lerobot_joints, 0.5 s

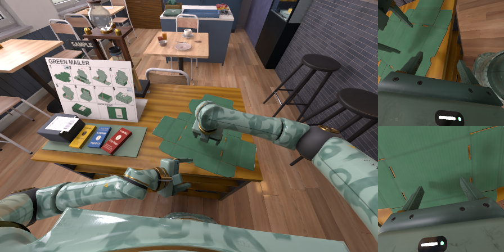R joints 70 18 -84 100 90 -114 134, 457 -43 849, 19 -6 -98, -29 -96 1, 90. L joints 21 43 -67 137 28 -63 -4, 300 26 845, 40 -64 -66, -86 0 -52, 85. Torso joints 317. Base. Head 6 53. Camera 148 8 1345, 60 6 -80, 10 -100 0
{"right_j1.pos": 70.3, "right_j2.pos": 17.7, "right_j3.pos": -83.8, "right_j4.pos": 99.6, "right_j5.pos": 90.2, "right_j6.pos": -114.4, "right_j7.pos": 134.0, "right_grip.pos": 82, "left_j1.pos": 20.6, "left_j2.pos": 43.1, "left_j3.pos": -66.9, "left_j4.pos": 137.4, "left_j5.pos": 27.7, "left_j6.pos": -62.6, "left_j7.pos": -3.7, "left_grip.pos": 77, "t1.pos": 317.2, "forward.pos": 0.0, "left.pos": 0.0, "turn_left.pos": 0.0, "pan.pos": 5.7, "tilt.pos": 52.7}

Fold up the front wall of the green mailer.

{"right_j1.pos": 66.5, "right_j2.pos": 14.2, "right_j3.pos": -84.5, "right_j4.pos": 93.8, "right_j5.pos": 83.7, "right_j6.pos": -109.8, "right_j7.pos": 130.1, "right_grip.pos": 82, "left_j1.pos": 20.7, "left_j2.pos": 43.1, "left_j3.pos": -66.9, "left_j4.pos": 137.3, "left_j5.pos": 27.8, "left_j6.pos": -62.4, "left_j7.pos": -3.8, "left_grip.pos": 77, "t1.pos": 317.2, "forward.pos": 0.0, "left.pos": -0.1, "turn_left.pos": 0.0, "pan.pos": 5.6, "tilt.pos": 52.7}
